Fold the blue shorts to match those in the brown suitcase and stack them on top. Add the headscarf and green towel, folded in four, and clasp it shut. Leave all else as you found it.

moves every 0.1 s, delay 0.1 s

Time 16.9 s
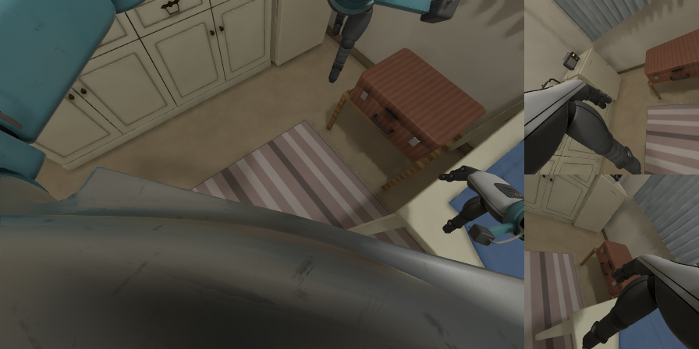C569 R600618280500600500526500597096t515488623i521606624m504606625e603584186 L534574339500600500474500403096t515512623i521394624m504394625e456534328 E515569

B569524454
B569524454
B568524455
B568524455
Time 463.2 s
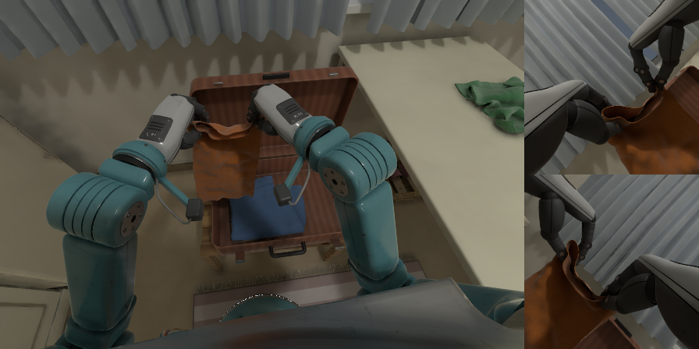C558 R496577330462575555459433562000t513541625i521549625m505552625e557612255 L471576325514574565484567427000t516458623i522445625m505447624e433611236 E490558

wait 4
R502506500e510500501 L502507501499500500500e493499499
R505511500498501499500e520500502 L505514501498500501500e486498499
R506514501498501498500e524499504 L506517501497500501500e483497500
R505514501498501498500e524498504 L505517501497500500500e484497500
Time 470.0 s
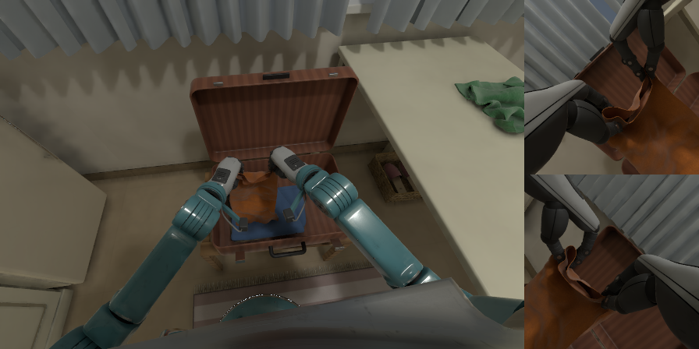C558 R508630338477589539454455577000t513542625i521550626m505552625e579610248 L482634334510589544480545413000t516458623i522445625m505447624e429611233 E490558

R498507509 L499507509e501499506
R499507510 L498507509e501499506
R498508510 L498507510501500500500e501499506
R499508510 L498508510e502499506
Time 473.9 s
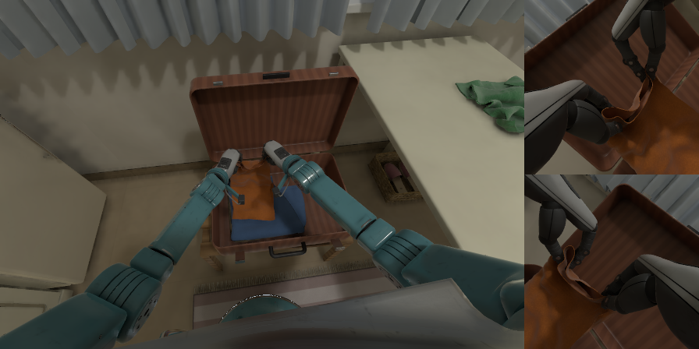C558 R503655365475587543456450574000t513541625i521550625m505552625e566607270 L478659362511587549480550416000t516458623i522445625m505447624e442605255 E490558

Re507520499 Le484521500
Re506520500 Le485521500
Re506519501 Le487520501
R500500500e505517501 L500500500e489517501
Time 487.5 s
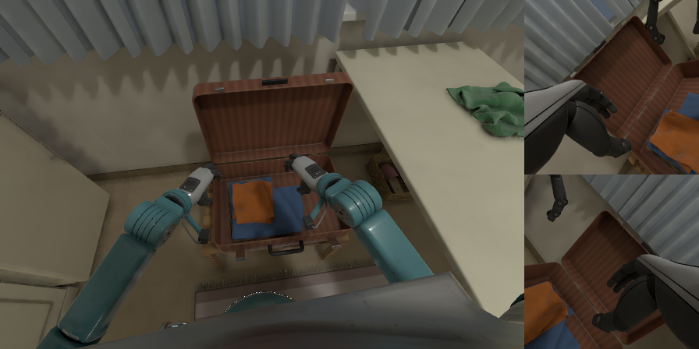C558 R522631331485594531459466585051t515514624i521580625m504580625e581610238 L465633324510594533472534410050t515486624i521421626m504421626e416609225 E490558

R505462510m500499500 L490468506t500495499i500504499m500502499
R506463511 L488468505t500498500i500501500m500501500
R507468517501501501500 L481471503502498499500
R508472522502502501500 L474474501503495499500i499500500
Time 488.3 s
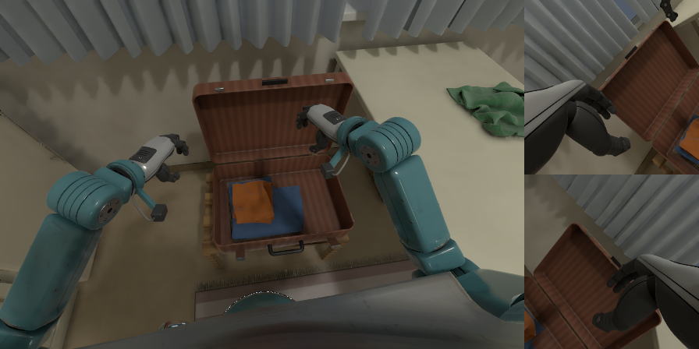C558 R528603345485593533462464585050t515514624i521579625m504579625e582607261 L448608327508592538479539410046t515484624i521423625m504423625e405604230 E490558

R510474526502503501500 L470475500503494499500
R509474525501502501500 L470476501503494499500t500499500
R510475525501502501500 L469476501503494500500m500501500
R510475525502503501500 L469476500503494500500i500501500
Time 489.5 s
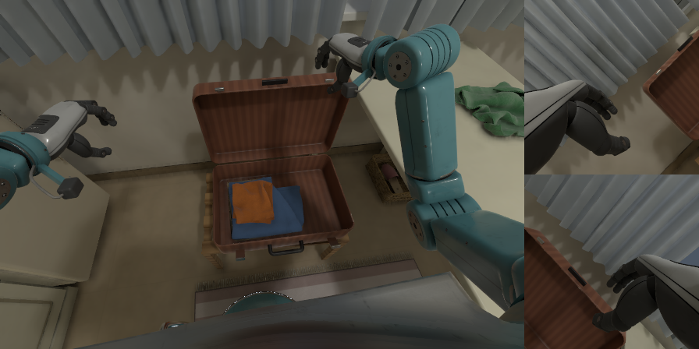C558 R537580368486591538469459586050t515514624i521579625m504579625e580596286 L420586327502588547496547412044t515483624i521424626m504424625e392595228 E490558

B507486479
B511475464
B514465451
B517457441
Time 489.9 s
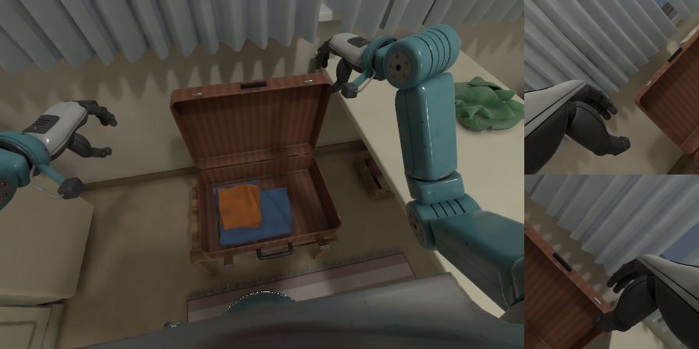C558 R537580368486591538469459586050t515514624i521579625m504579625e581596286 L420586327503588547496547412044t515483624i521424626m504424625e392595228 E490558

B519453435
B519450431
B519450430
B518452432
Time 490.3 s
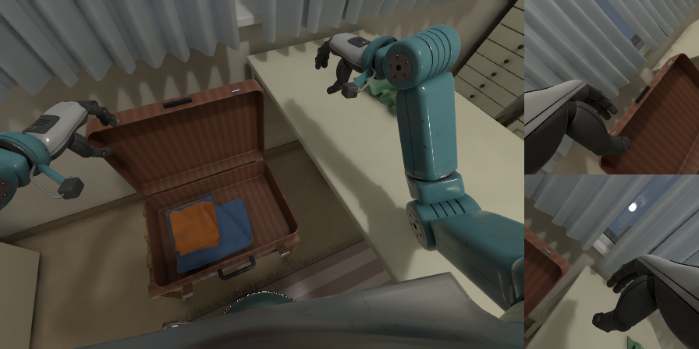C558 R537580368486591538469459586050t515514624i521579625m504579625e576596286 L420586327502588547496547412044t515483624i521424626m504424625e389595223 E490558

B516457438
R499499499500501500500 L499500499 B514463448
B512472460
R498499499500500500500 B508482473
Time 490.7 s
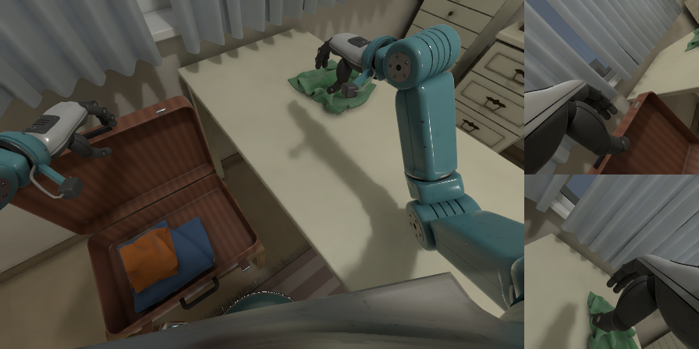C558 R537580368486591538470459586050t515514624i521579625m504579625e579596285 L420586327502588547496547412044t515483624i521424626m504424625e391595228 E490558

B503492488
hold
hold
hold
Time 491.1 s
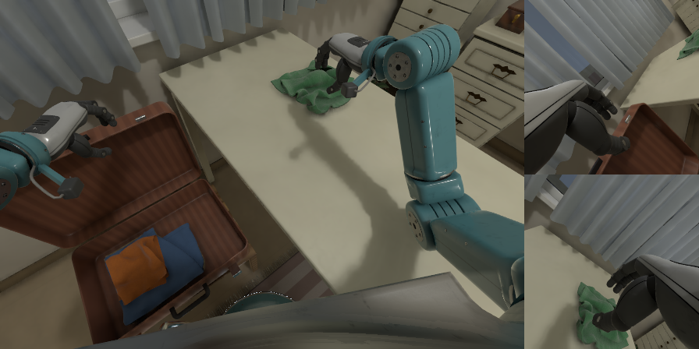C558 R537580368486591538469459586050t515514624i521579625m504579625e580596286 L420586327502588547496547412044t515483624i521424626m504424625e392595228 E490558

hold
hold
hold
R500504504498505500500
R501508507496510500500t500501500
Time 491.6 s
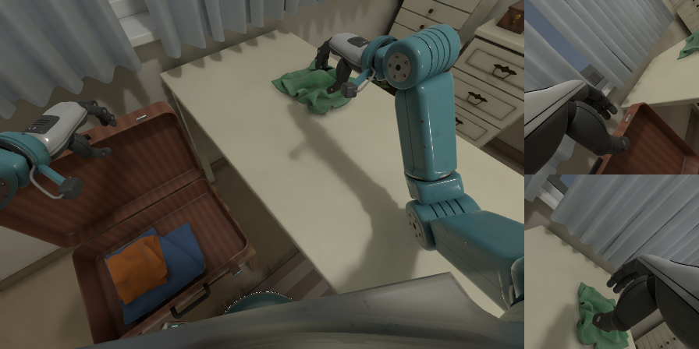C558 R537580368486591538470459586050t515514624i521579625m504579625e579596286 L420586327502588547496547412044t515483624i521424626m504424625e392595228 E490558

R501509508495512501500
R500509508495512501500
R501509509495513500500
R501509509495513500500
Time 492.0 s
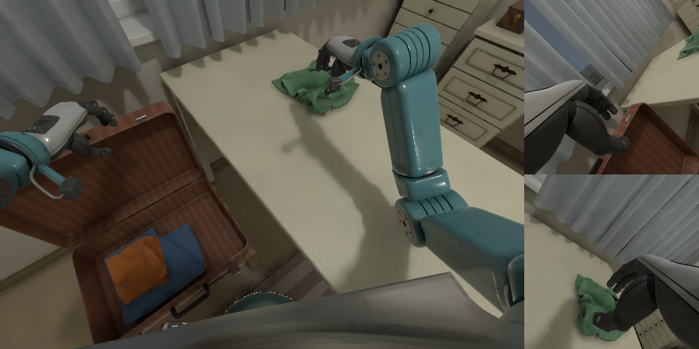C558 R537584371491594533486466593049t515515624i521579625m504579625e573596289 L420586327502588547496547412044t515483624i521424626m504424625e392595228 E490558

R501509508496512500500i500499500m500499500
R501509508496512500500
R501509509495512501500
R501509509495512501500
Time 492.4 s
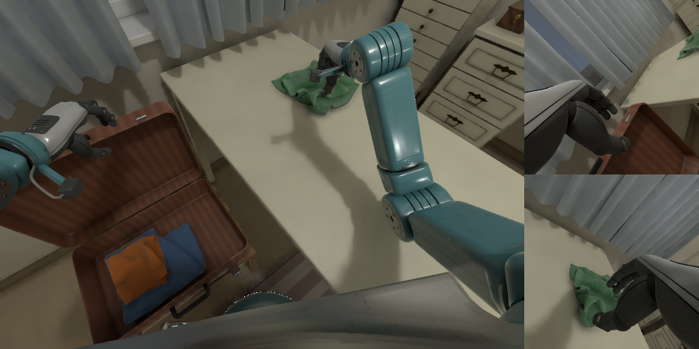C558 R538587374496596529502472596049t515515624i521579625m504579625e569595290 L420586327502588547496547412044t515483624i521424626m504424625e391595228 E490558

R501509509495512500500
R501509508496512500500e493493509
R500509508496512500500e498491510
R502509509495512500500e497490510
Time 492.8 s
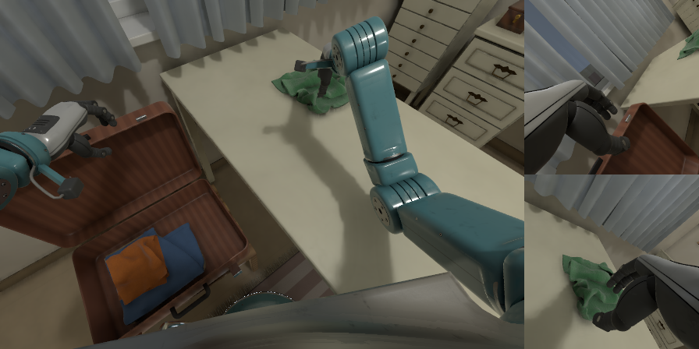C558 R538591378500598522519479596048t515515624i521579625m504578625e564593294 L420586327502588547496547412044t515483624i521424626m504424625e392595228 E490558

R502509509495512501500t500505500i500497500m500498500e496489511
R501509509496512501500t500501500i500499500m501500500e498488512
R501509509495512500500e499486512
R501509509495512500500m501500500e497485512
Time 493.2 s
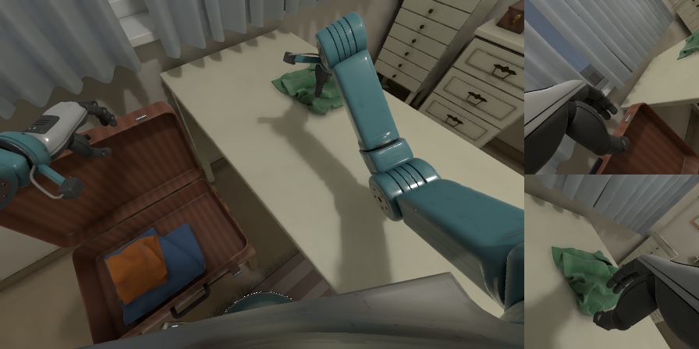C558 R539596382503599514539486591045t515517624i521577625m504578625e563586300 L420586327502588547496547412044t515483624i521424626m504424625e392595228 E490558

R502509508495513501500m500499500e492487511
R501508508496512501500
R500505505498507500500
hold
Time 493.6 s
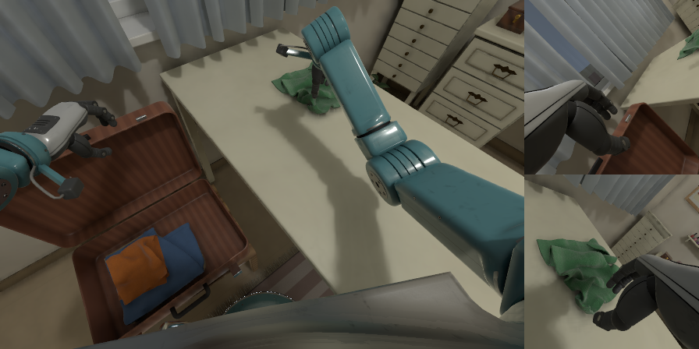C558 R540600385504600506554493584046t515516624i521578625m505577625e559582304 L420586327502588547496547412044t515483624i521424626m504424625e392595228 E490558

hold
hold
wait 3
R500500501
hold
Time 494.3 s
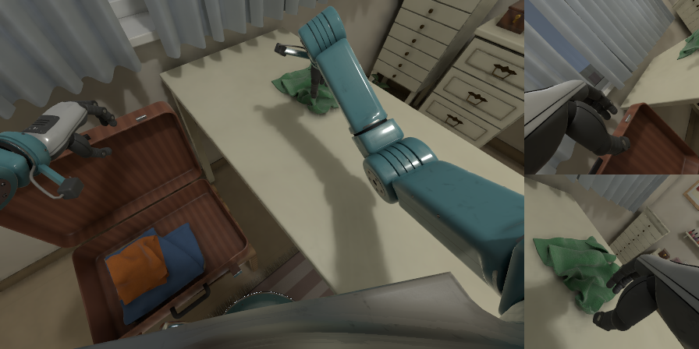C558 R540600385504600506555493583046t515516624i521578625m504577625e559582304 L420586327502588547496547412044t515483624i521424626m504424625e392595228 E490558

hold
hold
R499504500t500502500i500499500m500499500
R499509500t501508499i500495499m500497499
R500511501t500503500i500498500m500499500
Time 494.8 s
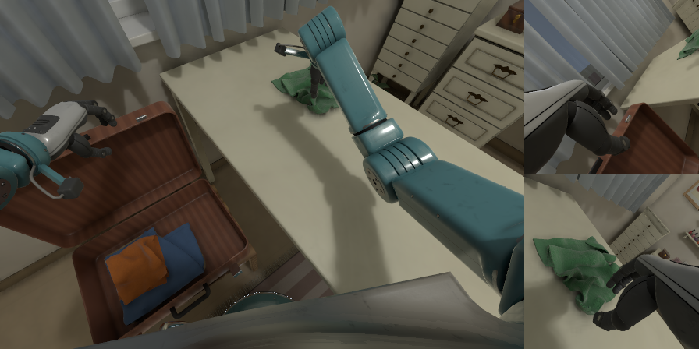C558 R540601385504600506555493583045t515517624i521577625m504576625e559583303 L420586327502588547496547412044t515483624i521424626m504424625e392595228 E490558

R500510502500501500500t501511498i500493499m500496499
R499510501t500499501i500500501m500499501
R499511501t500504500i500498500m500499500
R500511501t500510498i500493499m500496499
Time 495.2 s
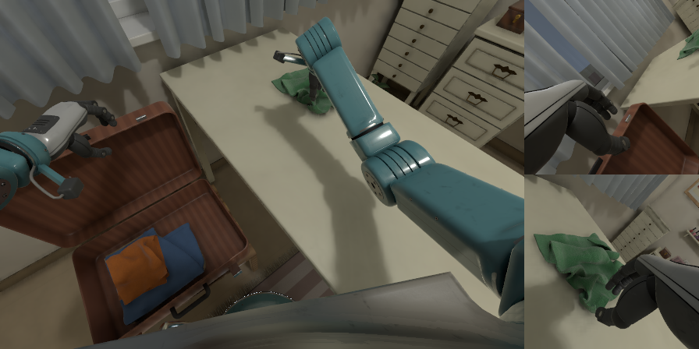C558 R539606386504600506556493583035t516523624i521573625m505574625e559584302 L420586327502588547496547412044t515483624i521424626m504424625e392595228 E490558

R500511501t500499500i500499500m500498500
R500511501500501500500
R499510501
R500510501
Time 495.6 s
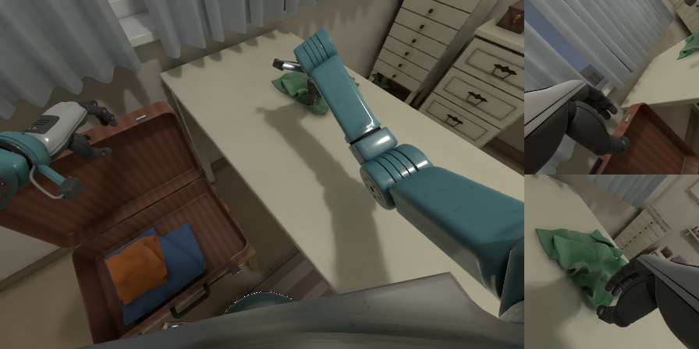C558 R539610386504600506556493582033t515524624i521571625m505572625e558585301 L420586327502588547496547412044t515483624i521424626m504424625e392595228 E490558

R500511501
R500511501
R500511500
R501510500
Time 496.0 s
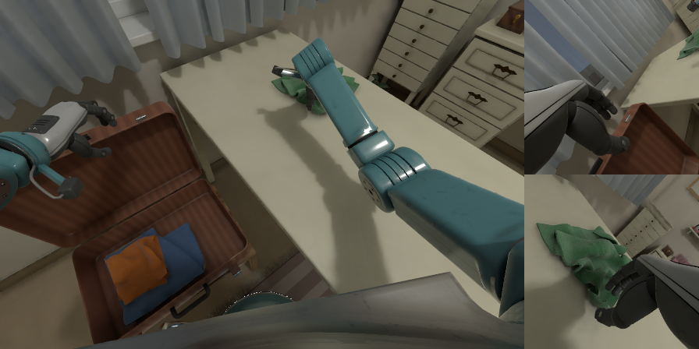C558 R539615387504600506556493582035t515522624i521572625m505572625e558586301 L420586327502588547496547412044t515483624i521424626m504424625e392595228 E490558

R501510501
R500506501
hold
hold
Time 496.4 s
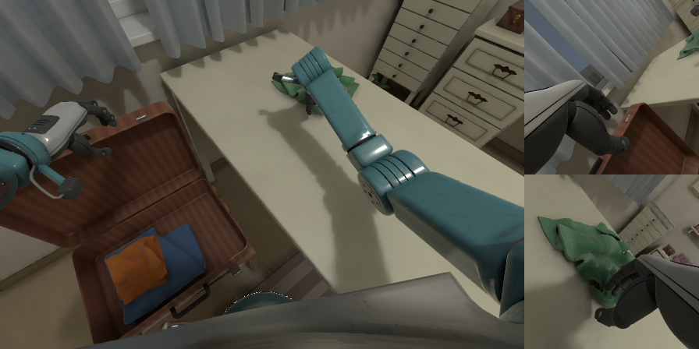C558 R539618387504600506556493582035t515522624i521572625m505572625e558587300 L420586327502588547496547412044t515483624i521424626m504424625e392595228 E490558

hold
Rt500504500i500495500m500495500
hold
Ri500495500
Rt500504500i500495500m500495500
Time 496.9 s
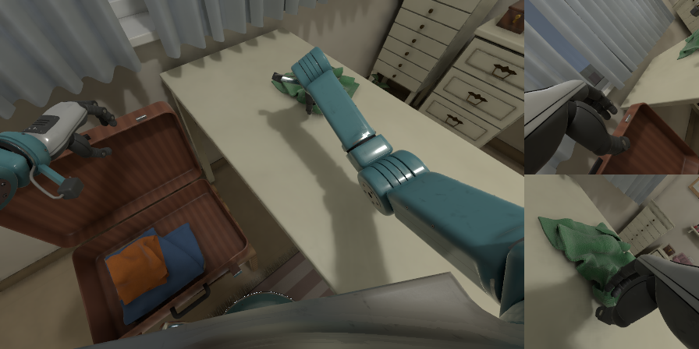C558 R539618387504600506556493582027t515526624i521567625m505567625e558587300 L420586327502588547496547412044t515483624i521424626m504424625e392595228 E490558

Ri500495500m500495500
Rt500504500i500495500
Rt500504500i500495500m500495500
Rt500504500i500495500m500495500
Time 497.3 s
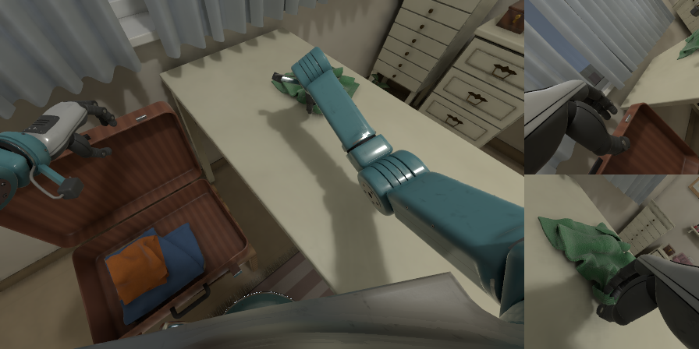C558 R539618387504600506556493582018t516529624i521562625m505563625e558587300 L420586327502588547496547412044t515483624i521424626m504424625e392595228 E490558

Rt499504500i500495500m500495500
Rt499504500i500495500m500495500
Rt500504500i500495500m500495500
Rt500504500i500494500m500495500
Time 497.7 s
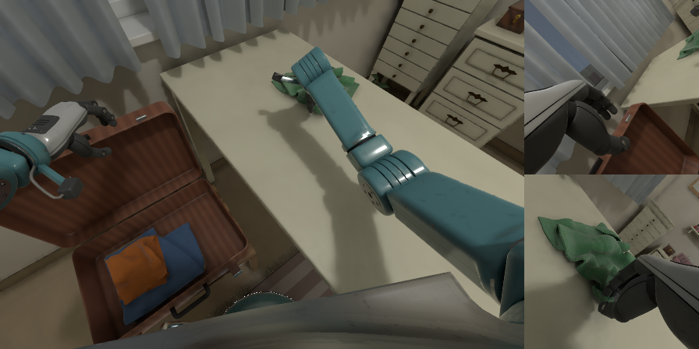C558 R539618387504600506556493582008t515534624i521556626m505557625e558587300 L420586327502588547496547412044t515483624i521424626m504424625e392595228 E490558

Rt500504500i500494500m500495500
Rt500504500i500494499m500495500
Rt500505500i500494498m500495500
Rt500507499m500494499
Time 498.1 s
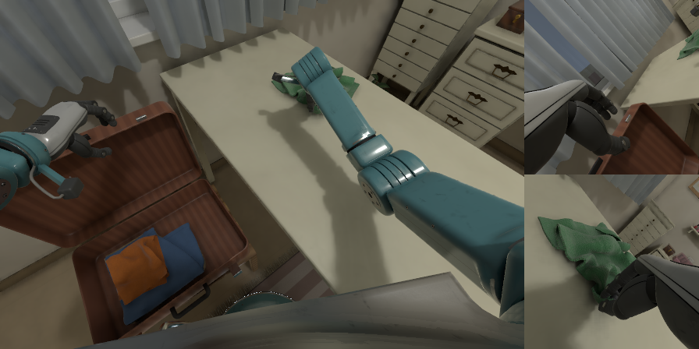C558 R539618387504600506556493582001t515535625i522552626m505552626e558587300 L420586327502588547496547412044t515483624i521424626m504424625e392595228 E490558

Rt501517494i498488495m500494496
Rt503531486i497478490m500489493
Rt505542477i496470484m501486491
hold
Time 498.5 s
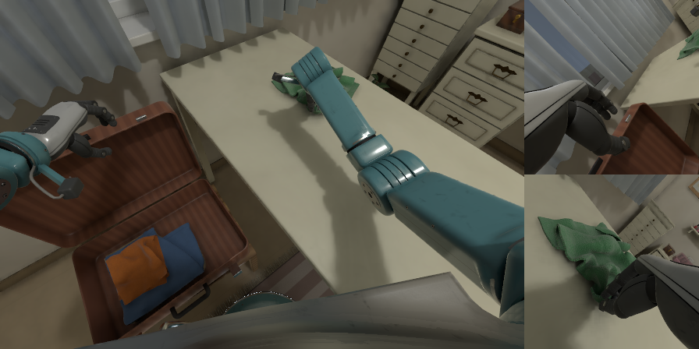C558 R539618387504600506556493582000t515537625i521551626m503548625e558587300 L420586327502588547496547412044t515483624i521424626m504424625e392595228 E490558

hold
hold
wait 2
R500495498
R500490496
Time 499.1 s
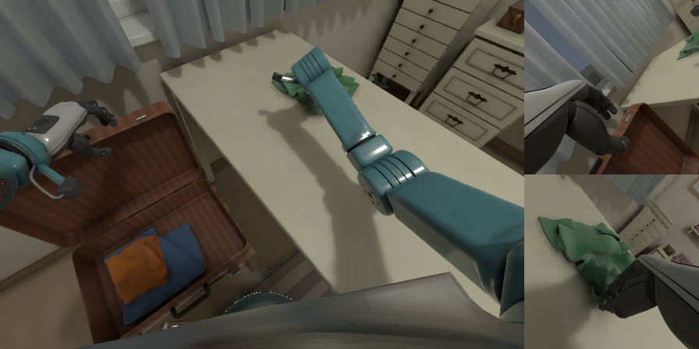C558 R539618387504600506556493582000t515537625i521550626m504547624e558587300 L420586327502588547496547412044t515483624i521424626m504424625e392595228 E490558

R501488496
R501490496
R500494498
R500498499499500500500
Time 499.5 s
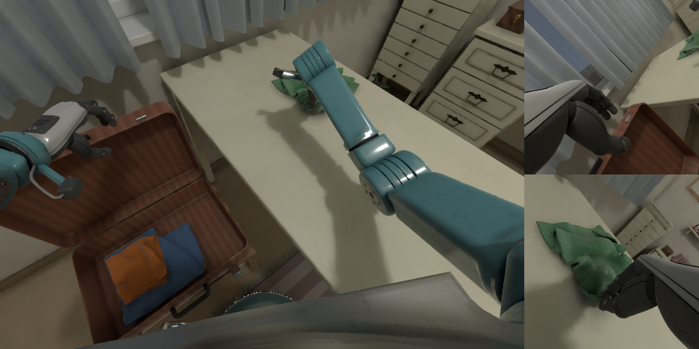C558 R540613385504600506556493582000t515537625i521550626m504547624e559587300 L420586327502588547496547412044t515483624i521424626m504424625e392595228 E490558

hold
hold
R499498495502494500500e513504497
R497496490504489500500e522509491
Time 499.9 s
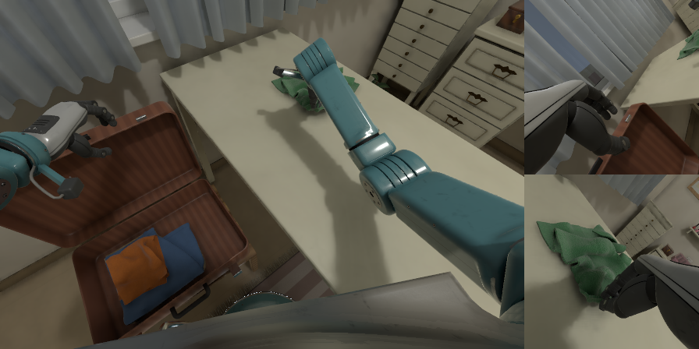C558 R540613385504600505556494582000t515537625i521550626m504547624e559586300 L420586327502588547496547412044t515483624i521424626m504424625e392595228 E490558

R497496487504487500500
R497496487504486500500
R497496488504486500500
R498496488504487500500
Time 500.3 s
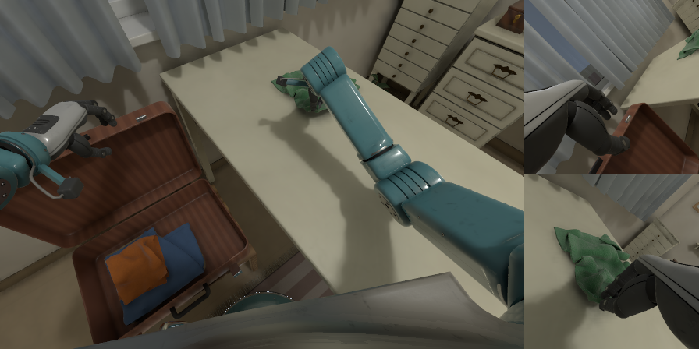C558 R538611380502599513538487592000t515537625i521550626m504547624e569592294 L420586327502588547496547412044t515483624i521424626m504424625e392595228 E490558

R497496488503487500500
R497496487503486500500
R498496488504486500500
R498496488504487500500
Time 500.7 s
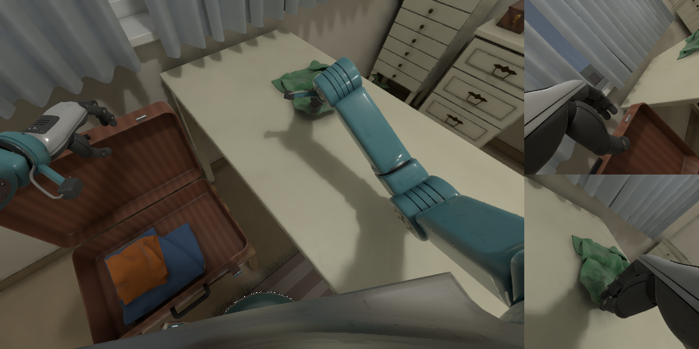C558 R537609375500598518519482597000t515538625i521550626m504547624e577595289 L420586327502588547496547412044t515483624i521424626m504424625e392595228 E490558

R497496488504487500500
R497496488504486500500
R498496488504486500500
R498496488504487500500
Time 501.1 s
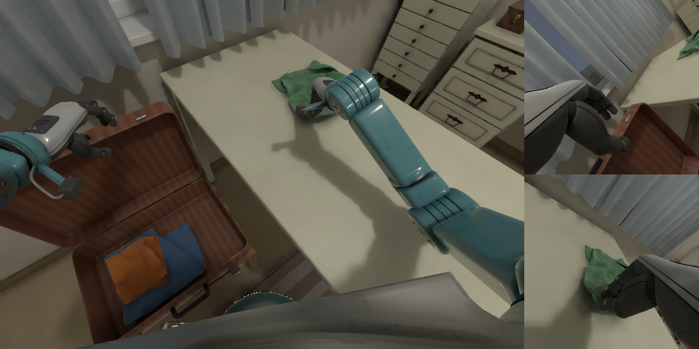C558 R536607370495597524499476597000t515538625i521550626m504547624e585595284 L420586327502588547496547412044t515483624i521424626m504424625e392595228 E490558

R497496488504487500500t506540478
R497496488504486500500
R498496488504486500500
R498496488503487501500
